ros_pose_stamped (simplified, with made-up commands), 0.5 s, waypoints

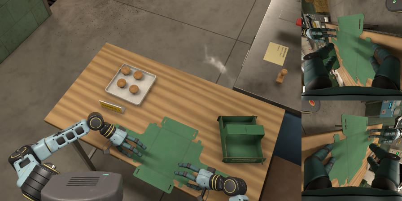R 381 -119 52, -1 81 -59, 0 59 81, 82, tips 19 -50 131, 19 48 131, -19 48 131, -19 -50 131. L 379 110 57, 1 -81 -58, -1 58 -81, 85, tips 18 54 130, 19 -48 131, -19 -48 131, -19 54 130. Base. Camera 40 -179 1159, 46 27 -85, 47 -88 -3
right_pose: {position: {x: 0.3811, y: -0.1194, z: 0.0523}, orientation: {x: 0.004, y: -0.892, z: -0.452, w: 0.002}}
right_gripper: {position: 0.0820}
right_thumb: {thumb_x: 0.0186, thumb_y: -0.0502, thumb_z: 0.1307}
right_index: {index_x: 0.0186, index_y: 0.0480, index_z: 0.1308}
right_middle: {middle_x: -0.0186, middle_y: 0.0480, middle_z: 0.1308}
right_ring: {ring_x: -0.0186, ring_y: -0.0500, ring_z: 0.1308}
left_pose: {position: {x: 0.3785, y: 0.1102, z: 0.0573}, orientation: {x: -0.004, y: 0.889, z: -0.458, w: 0.001}}
left_gripper: {position: 0.0854}
left_thumb: {thumb_x: 0.0185, thumb_y: 0.0536, thumb_z: 0.1302}
left_index: {index_x: 0.0186, index_y: -0.0480, index_z: 0.1310}
left_middle: {middle_x: -0.0186, middle_y: -0.0481, middle_z: 0.1310}
left_ring: {ring_x: -0.0186, ring_y: 0.0539, ring_z: 0.1303}
base: {forward: 0.0000, left: 0.0000, turn_left: 0.000}

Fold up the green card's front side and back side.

right_pose: {position: {x: 0.3810, y: -0.1153, z: 0.0501}, orientation: {x: 0.005, y: -0.888, z: -0.460, w: 0.003}}
right_gripper: {position: 0.0815}
right_thumb: {thumb_x: 0.0186, thumb_y: -0.0493, thumb_z: 0.1307}
right_index: {index_x: 0.0186, index_y: 0.0483, index_z: 0.1308}
right_middle: {middle_x: -0.0186, middle_y: 0.0484, middle_z: 0.1308}
right_ring: {ring_x: -0.0186, ring_y: -0.0501, ring_z: 0.1319}
left_pose: {position: {x: 0.3793, y: 0.1026, z: 0.0780}, orientation: {x: -0.004, y: 0.886, z: -0.463, w: 0.001}}
left_gripper: {position: 0.0642}
left_thumb: {thumb_x: 0.0185, thumb_y: 0.0413, thumb_z: 0.1314}
left_index: {index_x: 0.0186, index_y: -0.0380, index_z: 0.1310}
left_middle: {middle_x: -0.0186, middle_y: -0.0380, middle_z: 0.1310}
left_ring: {ring_x: -0.0186, ring_y: 0.0376, ring_z: 0.1314}
base: {forward: -0.0001, left: -0.0001, turn_left: 0.000}
